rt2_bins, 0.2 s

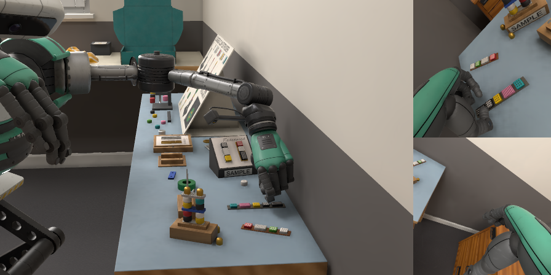R 373 -358 1056, 0 0 -100, 100 0 0, 96, tips 15 -12 123, 21 106 124, 4 106 125, -13 107 122, -28 104 102. L 660 76 819, 13 4 -99, -28 96 0, 9, tips 17 -30 106, 18 -64 108, 7 -44 74, -10 -40 66, -22 -39 60. Base. Camera 705 -895 1249, -17 94 -30, 98 18 0

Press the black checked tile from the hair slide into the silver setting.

0 128 128 128 128 128 128 0 128 128 128 128 128 128 128 128 128 128 128 128 128 128 128 127 127 122 128 128 128 231 128 128 128 128 128 128 128 128 128 128 128 128 128 128 128 128 128 128
